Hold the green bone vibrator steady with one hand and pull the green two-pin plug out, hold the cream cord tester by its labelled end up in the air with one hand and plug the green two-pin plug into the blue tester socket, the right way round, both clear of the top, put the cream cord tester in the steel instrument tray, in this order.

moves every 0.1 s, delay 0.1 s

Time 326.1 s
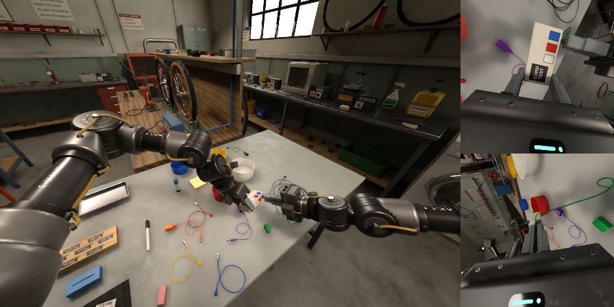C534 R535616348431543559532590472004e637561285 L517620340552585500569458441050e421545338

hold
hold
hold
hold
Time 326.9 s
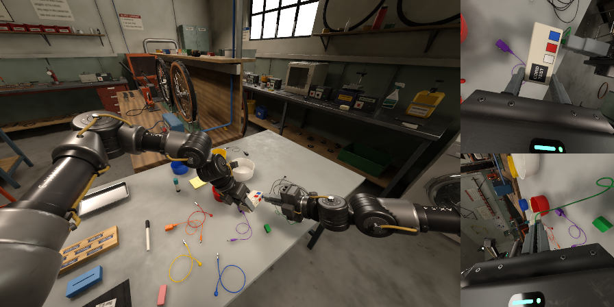C534 R535616348431543559532591472004e637561285 L517620340552585500569458441050e421545338

R496502503 L501499499
R495502503
R495502503
R495502503
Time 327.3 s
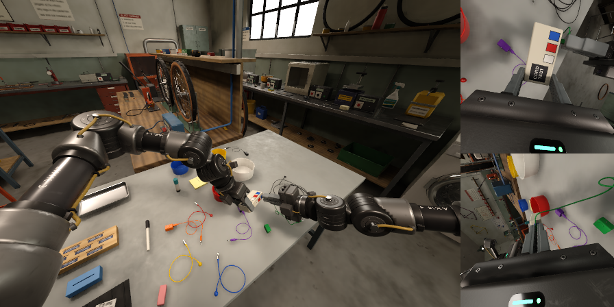C534 R534616349432543559532590472004e636561286 L516620340551586501570459442050e421545338

R495503503
R495502503
R497501502
R499499499
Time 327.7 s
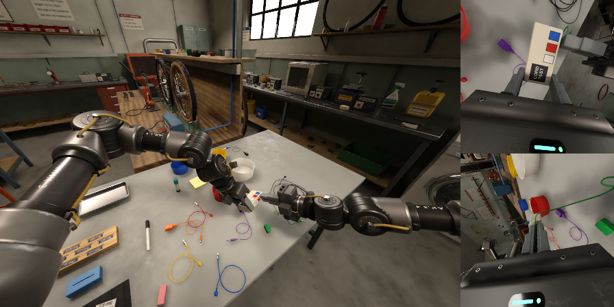C534 R533617349431543559532591472004e635562287 L516621340551586501571459443050e421545338

R502498497
R503497496
R503497496
hold
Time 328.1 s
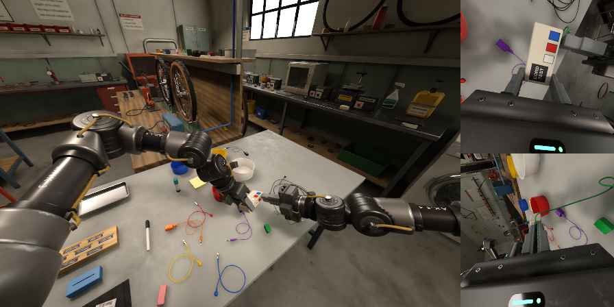C534 R534616349432543559532590472004e636561286 L517620340552585500569458441050e421545338

R501499499
hold
hold
R501499499500500500520
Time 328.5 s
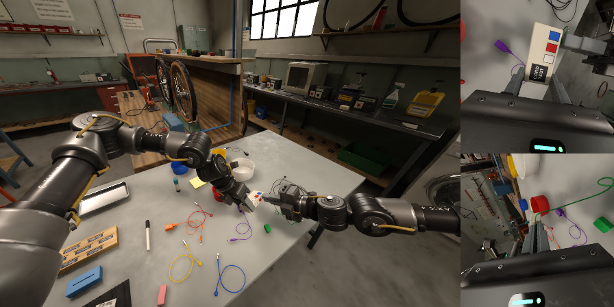C534 R534616348431543559532590472004e636561285 L517620339553585500568458441050e421545338

hold
hold
hold
R503498497500500500506
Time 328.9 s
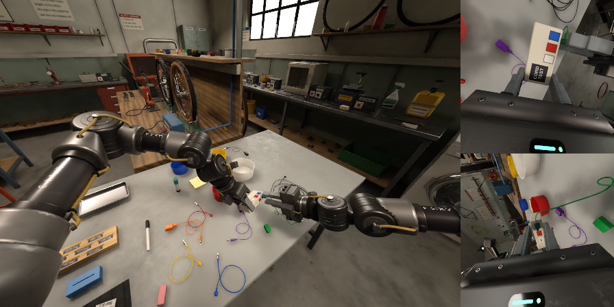C534 R534616348431543559532590472024e636561285 L517620340552585500569458441050e421545338

R510494491
R518486484e517487481
R525477478e523482472
R523477479e521482472 Le501499500
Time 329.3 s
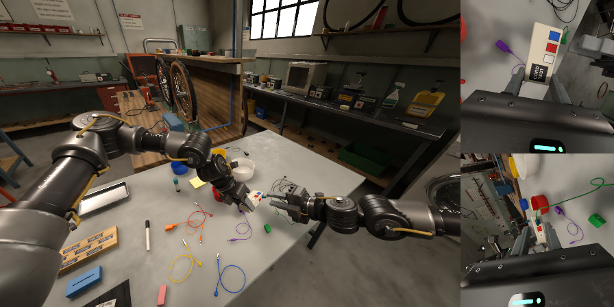C534 R539612344431543559532591472030e640559281 L517620340552585500569458441050e421545337

R513486488e512491483
R503497496500500500500e504496495
hold
hold
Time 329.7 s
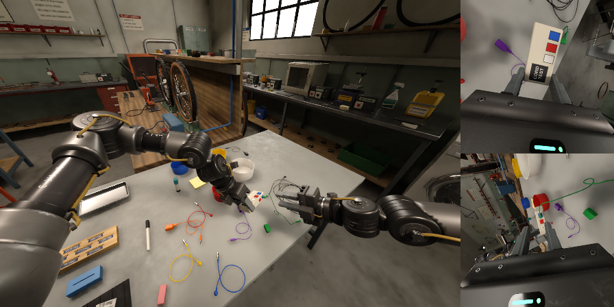C534 R544608340432542559532591472030e645555274 L517620340552585500569458441050e421545338

R500500500
hold
R503498497 L499495500
R510494491 L497483501501500500500
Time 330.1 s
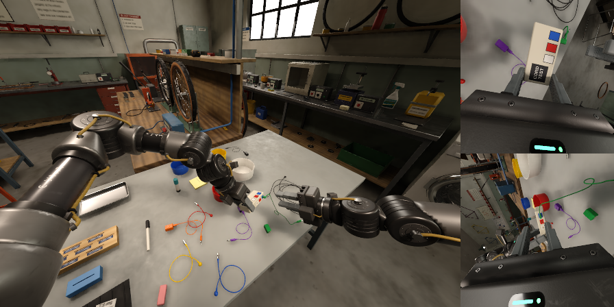C534 R544608340432542559532591472030e645554275 L517620340552585500569458441050e421545338

R517489485 L494468502503501500500
R521486480 L492453502504502500500e489465491
R520487482 L490445502505502500500e487460488
R512492488 L489441504505502500500e486460486
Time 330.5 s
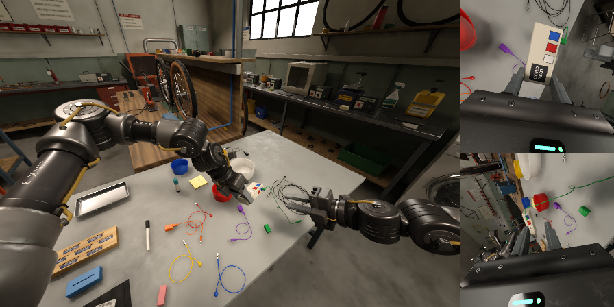C534 R550604334432542560532591472030e650553267 L515607341552585503568460439050e418537336

L486442505505502499500e482465484
L479445505506503498500e474470481
L470451504507503497500e464476477
L459460502509503496500
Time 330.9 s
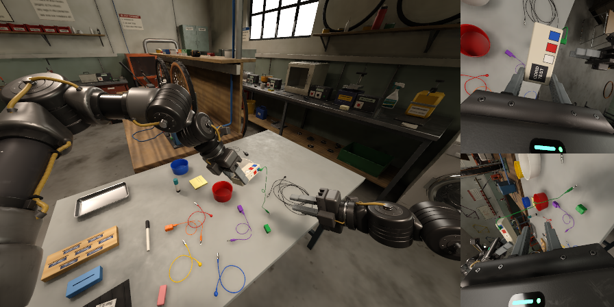C534 R552603332432542559532591472030e652552262 L508585342554584508566464434050e411523329

L450472500509502495500
L444486499509502495500
L442496499509503495500
L442502499509503496500
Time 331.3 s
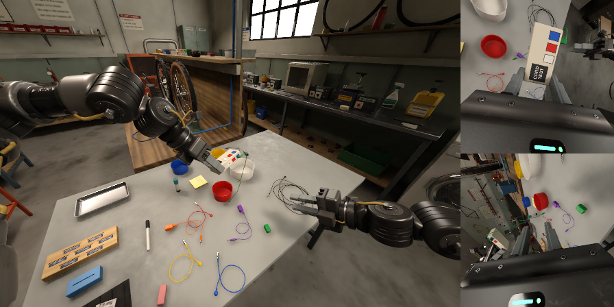C534 R552602332431542559532591472030e652551262 L489576342559579516561469428050e390522319

L442504498509502496500e441527457
L442505498509502496500e446529453
L442505499509502495500e450533449
L441505501509502495500
